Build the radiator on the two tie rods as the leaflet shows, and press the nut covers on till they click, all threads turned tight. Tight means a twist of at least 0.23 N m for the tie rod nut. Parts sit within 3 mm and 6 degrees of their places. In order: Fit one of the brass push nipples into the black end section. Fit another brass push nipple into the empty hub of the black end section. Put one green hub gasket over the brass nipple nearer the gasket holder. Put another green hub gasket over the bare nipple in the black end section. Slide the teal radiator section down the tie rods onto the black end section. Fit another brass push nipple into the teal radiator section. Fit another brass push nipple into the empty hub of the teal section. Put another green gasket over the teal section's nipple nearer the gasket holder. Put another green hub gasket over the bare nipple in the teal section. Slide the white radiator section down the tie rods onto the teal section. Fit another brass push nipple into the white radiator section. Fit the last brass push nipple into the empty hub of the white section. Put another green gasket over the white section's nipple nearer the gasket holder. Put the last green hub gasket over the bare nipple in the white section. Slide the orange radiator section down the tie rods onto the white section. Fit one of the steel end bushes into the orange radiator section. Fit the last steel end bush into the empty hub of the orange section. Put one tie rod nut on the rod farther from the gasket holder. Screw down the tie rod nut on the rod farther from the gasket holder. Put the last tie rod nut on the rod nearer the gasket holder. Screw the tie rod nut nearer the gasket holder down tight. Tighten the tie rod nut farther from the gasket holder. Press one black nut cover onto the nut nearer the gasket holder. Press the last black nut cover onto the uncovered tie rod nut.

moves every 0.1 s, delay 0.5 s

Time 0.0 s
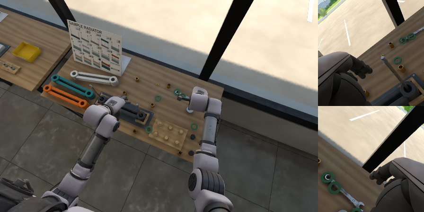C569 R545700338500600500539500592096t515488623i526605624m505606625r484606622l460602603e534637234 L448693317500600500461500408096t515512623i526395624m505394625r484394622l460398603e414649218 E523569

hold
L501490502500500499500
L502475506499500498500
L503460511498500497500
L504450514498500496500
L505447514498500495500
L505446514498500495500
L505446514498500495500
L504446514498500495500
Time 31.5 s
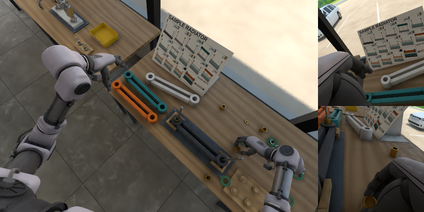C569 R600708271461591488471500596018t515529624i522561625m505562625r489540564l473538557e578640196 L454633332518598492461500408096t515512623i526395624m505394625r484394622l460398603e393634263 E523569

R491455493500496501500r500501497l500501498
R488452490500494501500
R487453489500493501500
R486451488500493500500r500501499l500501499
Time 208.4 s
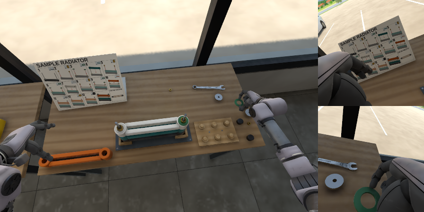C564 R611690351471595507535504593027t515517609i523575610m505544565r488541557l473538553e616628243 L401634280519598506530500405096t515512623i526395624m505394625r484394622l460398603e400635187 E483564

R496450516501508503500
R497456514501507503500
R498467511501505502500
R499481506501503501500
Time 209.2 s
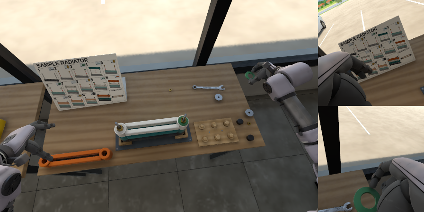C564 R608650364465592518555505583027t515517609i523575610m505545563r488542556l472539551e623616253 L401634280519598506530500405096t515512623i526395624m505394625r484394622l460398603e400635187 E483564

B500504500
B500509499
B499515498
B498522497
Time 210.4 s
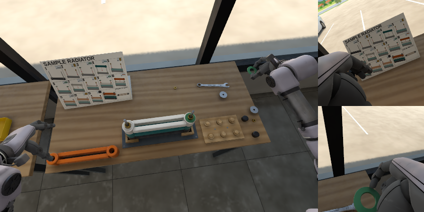C564 R607646366463591519557506582027t515517609i523575610m505545563r488542556l472539551e621615254 L401634280519598506530500405096t515512623i526395624m505394625r484394622l460398603e398635187 E483564

B496568491
B496570491
B495572492
B495574492
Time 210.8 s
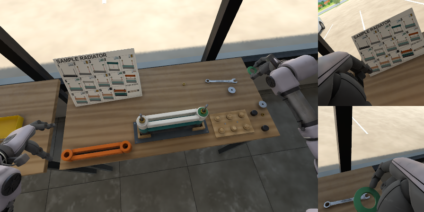C564 R607646366464591519557506582027t515517609i523575610m505545563r488542556l472539551e623615255 L401634280519598506530500405096t515512623i526395624m505394625r484394622l460398603e400635187 E483564

B495577491
B495578490
B495576491
B495576491
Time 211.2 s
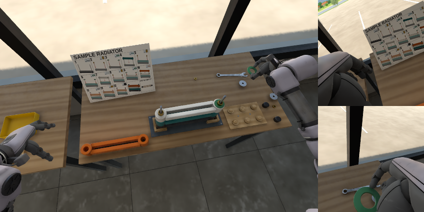C564 R607646366464591519557506582027t515517609i523575610m505545563r488542556l472539551e623615255 L401634280519598506530500405096t515512623i526395624m505394625r484394622l460398603e400635187 E483564

B496576491
B496573491
B496571491
B495567492
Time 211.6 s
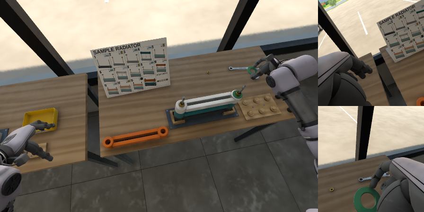C564 R607646365463591519557506582027t515517609i523575610m505545563r488542556l472539551e623615255 L401634280519598506530500405096t515512623i526395624m505394625r484394622l460398603e400635187 E483564

B495566492
B496562493
B497557493
B497553494
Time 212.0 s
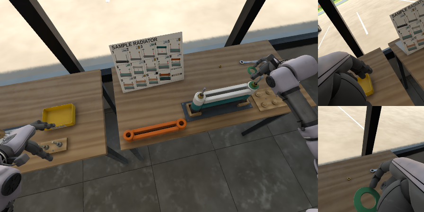C564 R607646366463591519557506582027t515517609i523575610m505545563r488542556l472539551e620615253 L401634280519598506530500405096t515512623i526395624m505394625r484394622l460398603e397635186 E483564

B496548494
B497542495
B497537495
B498530496
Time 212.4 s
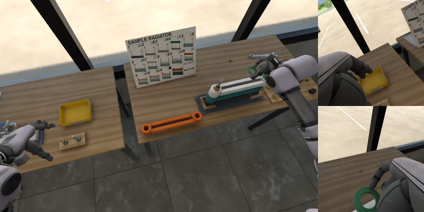C564 R607646365463591519557506582027t515517609i523575610m505545563r488542556l472539551e623615255 L401634280519598506530500405096t515512623i526395624m505394625r484394622l460398603e400635187 E483564

B498524497
B499518498
B499512499
hold
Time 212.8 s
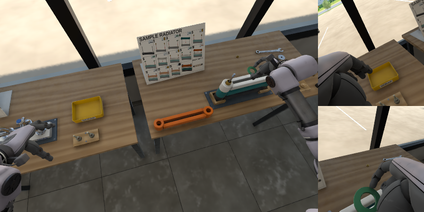C564 R607646365464591519557506582027t515517609i523575610m505545563r488542556l472539551e623615255 L401634280519598506530500405096t515512623i526395624m505394625r484394622l460398603e400635187 E483564

hold
hold
hold
hold
